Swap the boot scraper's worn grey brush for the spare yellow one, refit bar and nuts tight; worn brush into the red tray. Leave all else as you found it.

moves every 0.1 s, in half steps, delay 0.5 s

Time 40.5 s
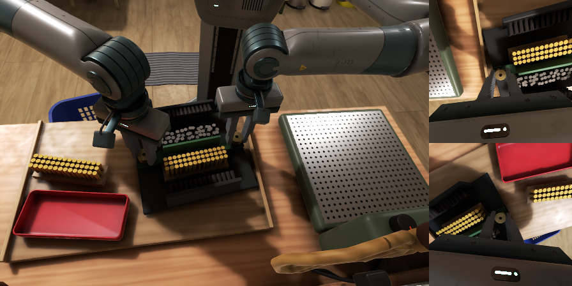C558 R471634320500600500407500536029e403564371 L526634336500600500402500479028e610560349

R495492518500508500500 L498492520500508500500
R488496536500516500500 L493496540500518500500
R481496555500526500500 L489498557500526500500
R476502567500534500500 L486504571500534500500e489500498
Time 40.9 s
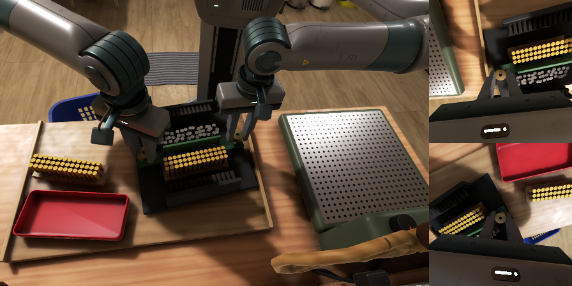C558 R471631320500600500407500536029e403563371 L526631336500600499402500479028e610558349

R476510570500536500500 L487512572500536500500e483504496
R484528553500536500500 L492528555502536499500
R493540533500532500500 L495542534503532501500
R498546515502526499500e495516503 L500546514503524501500
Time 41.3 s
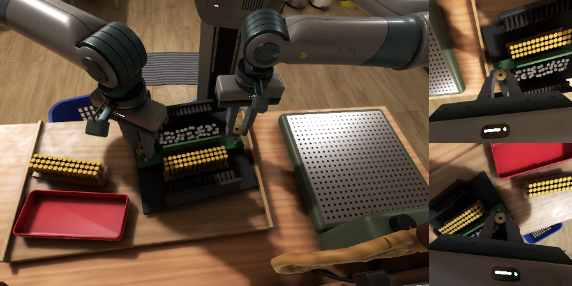C558 R468630326500600500412500547029e399562374 L525630343500600499400500491028e609557349

R500540504503518501500e501514497 L502540506501518502500
R502528503500510500500 L502528503
R502518503498506501514 L502520503498506501514
hold
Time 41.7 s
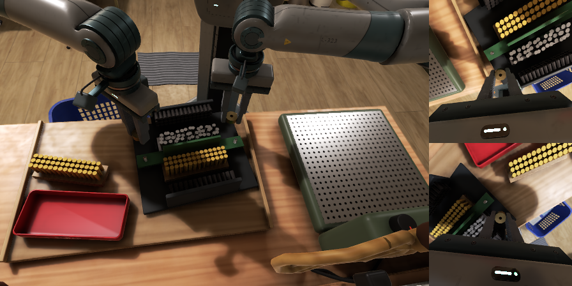C558 R465635335500600499422501563029e393565379 L523635352500600500401500510028e607560348

R501502502
hold
hold
R501484502 L501484502
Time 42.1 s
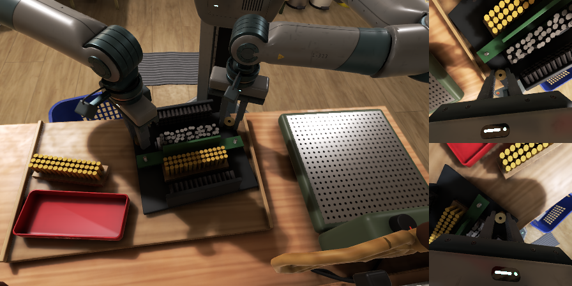C558 R465641335500600500428500569035e393567379 L523641352500600500402500518035e607564347

R501468502 L501464502
R502444503500504500500 L502438503500508500500
R502428503500512500500 L502422503499516498500
R498414501500520500500 L499414498500524500500
R488410493500526500517 L493416493500530500483
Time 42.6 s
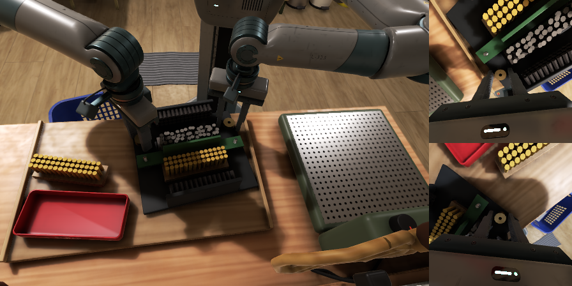C558 R465641335500600500429500570043e393567379 L523641352500600500402500519042e607564347

R463430479500530500500 L482438483500536500500
R437456464500532500500e486484519 L474462474500542500500
R412482452500532500500e477494527 L465484468500544500500
R402494446500532500500 L463492464500544500500
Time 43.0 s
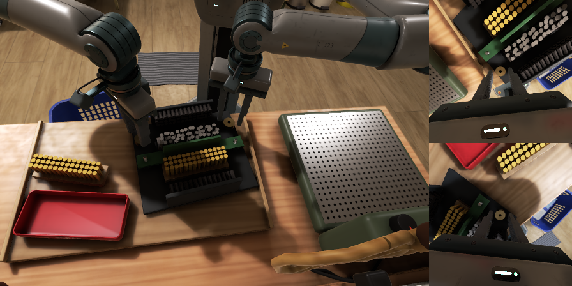C558 R465632335500600499432501573043e393561380 L523631352500600499403500525042e607557348

R401498445500532500500 L462496463499544498500e458506494
R408496449500530500500 L464496462497544499500e456504495
R423498457499524503500 L465498463498544501500e459506495
R438498466499520503500 L465498463498544501500
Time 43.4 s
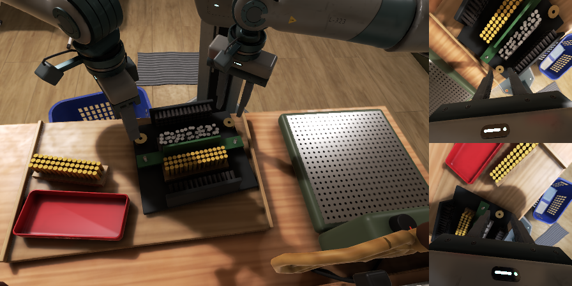C558 R457620331500600500446501584060e390558384 L519621349500600500411500546042e603554348

R459498476499514503500 L464498462498544501500
R474496486498508501500 L462496463498544501500
R487496494498504501500 L462496463498544501500
L464498466498542501500
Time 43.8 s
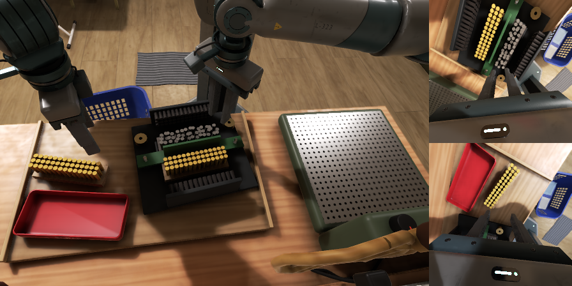C558 R440620321501600500463500593060e387559388 L512620341500600500427500569025e596555347

L471504469500538500500
L477510475500530500500
L485516484498520501500
L493518493
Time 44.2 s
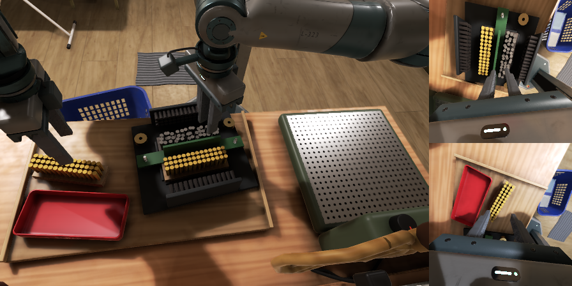C558 R432620316500600500471500596060e386559388 L505620334500600500449500586025e588556347

L500514500
L502508503
hold
hold
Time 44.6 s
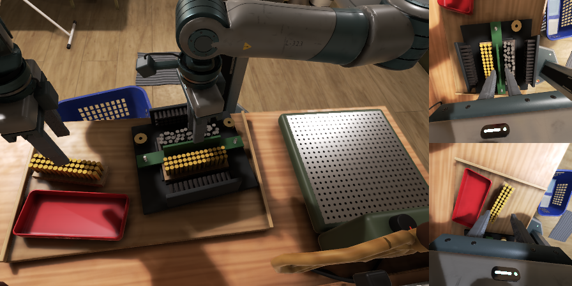C558 R432620316500600500472500596060e386559388 L499621329500600501469499595025e582559346

hold
L504510502500500500494
L504522502
L504528502
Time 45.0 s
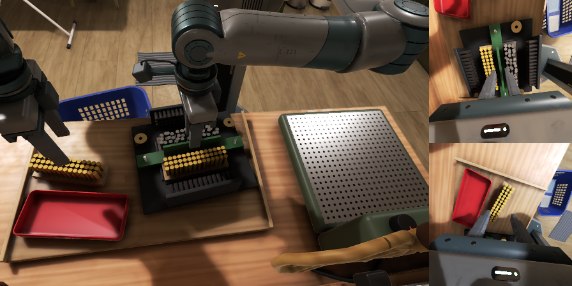C558 R432620316500600500472500596060e386559388 L498624328500600500472500596025e582560346

L501526502
L501516502
L502508503
hold
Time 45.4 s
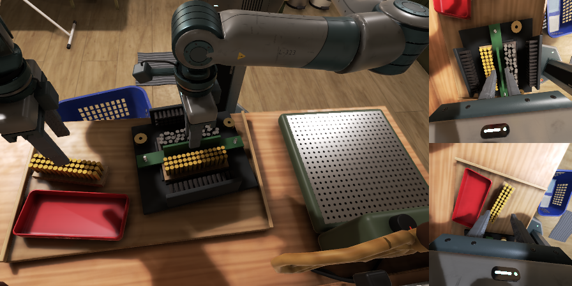C558 R432620316500600500472500596060e386559388 L499625328500600500472500596019e582561346

hold
hold
L503498501500500500480
hold
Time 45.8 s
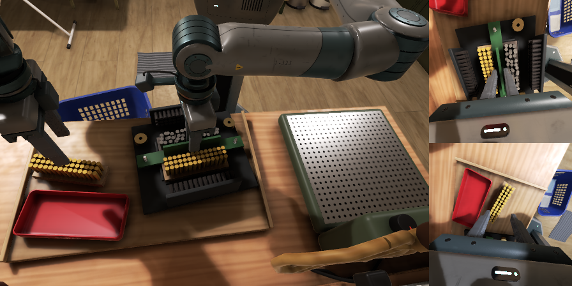C558 R432620316500600500472500596060e386559388 L498629328500600500472500596019e582564346

hold
L502498503
L502490503
L502476503
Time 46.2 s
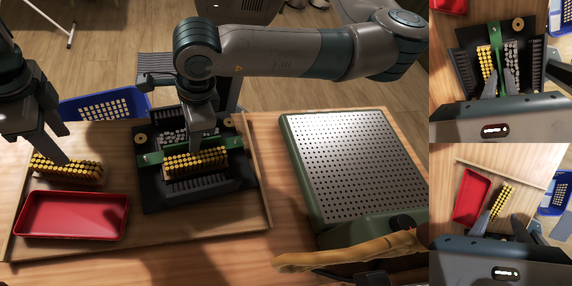C558 R432620316500600500472500596060e386559388 L499630328500600500472500596010e582564346

R510498505 L501456502e495474503
R525496510 L501434502e492460505
R552498519 L506418506e497454507
R585498529 L516412511e504454507
R609498537 L540426522e532462506
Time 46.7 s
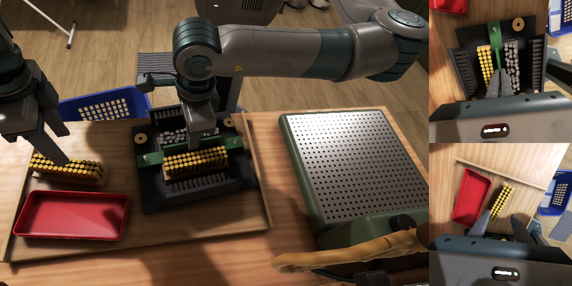C558 R432620316500600500472500596060e386559388 L499629328500600500472500596005e582563346

R623496540 L572456539e569476504
R628496541 L601482554e600490505
R628498541 L618494562e614500508
R627498543 L623498566502500499500e617506513
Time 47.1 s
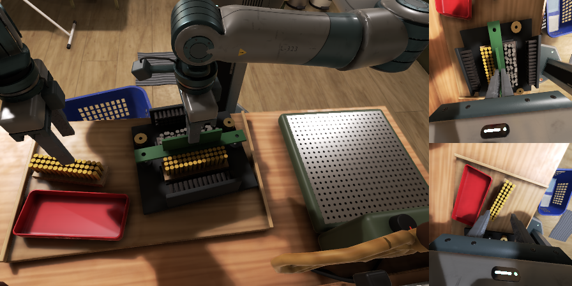C558 R437621318500600500472500596060e388558386 L499618328500600500472500596005e583555347

R625498544 L621498567e617504520
R625498544 L621500567e616506526
R624500542 L621498567e618508532
R612506538 L616498563e611508536
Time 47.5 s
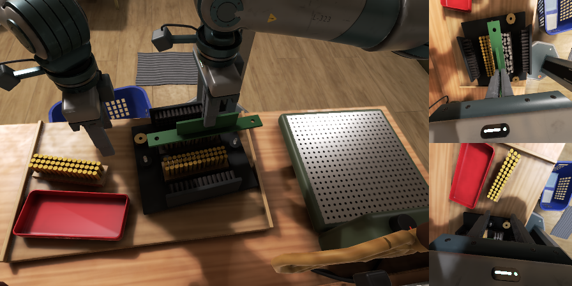C558 R459620324500600499472500596060e396556379 L512611335500600499472501596005e599552348

R590520530 L606498558e600508538
R559530522 L584498546e582504536
R529530512 L558498534
R509524506 L533498522
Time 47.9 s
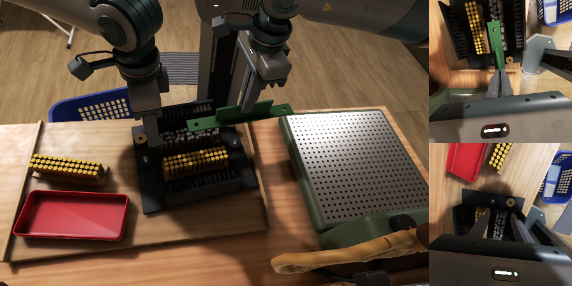C558 R484621332500600499472500596060e407553370 L536612348500600499472501596005e620553353

R499514503
hold
hold
R499500503
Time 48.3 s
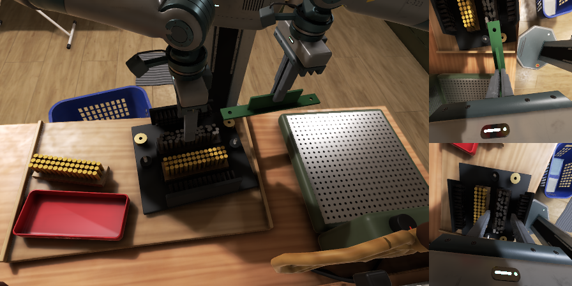C558 R496624336499600500472500596060e416554364 L551612356500600499472501596005e636553359

hold
hold
hold
hold
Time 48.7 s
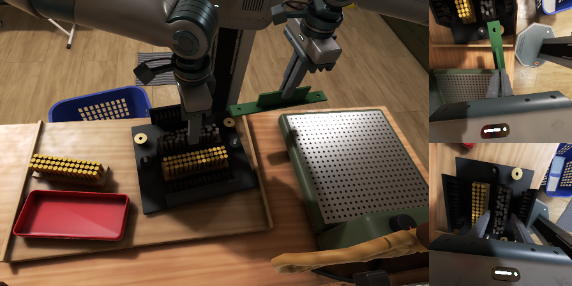C558 R496627336500600500472500596060e416556364 L554612357500600500472500596005e638553360

hold
R497498502 L498496501
hold
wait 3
R502512503
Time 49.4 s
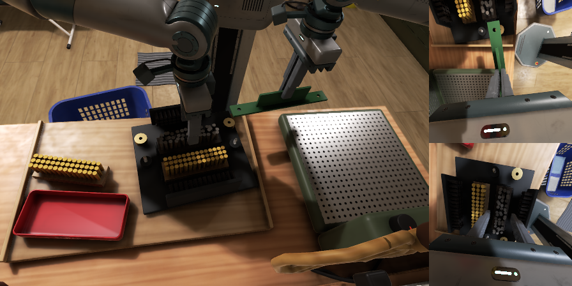C558 R496627336500600500472500596060e416556364 L554612357500600500472500596005e638553360

R502528503
R500548504
R499560503 L499496503
R499552503
R501536502
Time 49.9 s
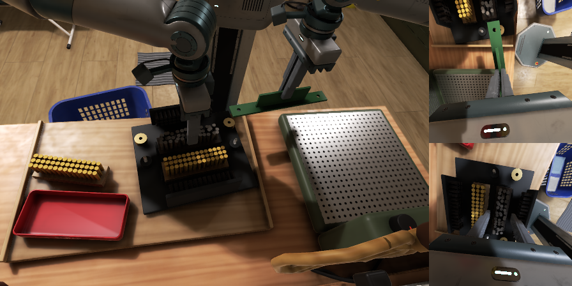C558 R496628337500600500472500596060e416556364 L554612357500600500472500596005e638553360

R499518503
R499508503
hold
hold
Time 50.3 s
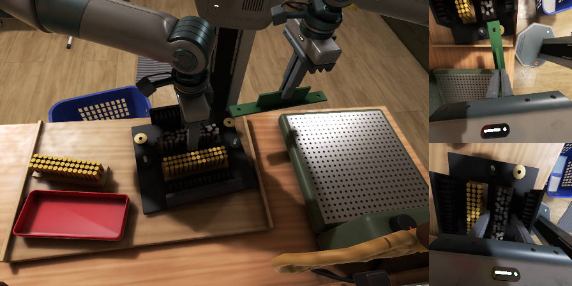C558 R496637337500600500471500596060e416562363 L554612357500600500472500596005e638553360

R499498503500500500460
R499498503500500500460
R501498502500500500460
R501498502500500500490
